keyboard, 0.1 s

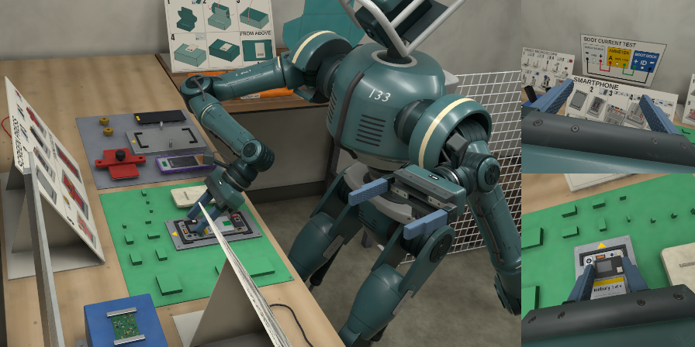R -69 833 1152, -62 74 -26, -38 0 92, 46. L 234 506 756, -83 11 -55, -53 13 83, 110. Base. Camera 862, 5 51 86, 100 -10 0

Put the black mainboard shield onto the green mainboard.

R> f1 z15
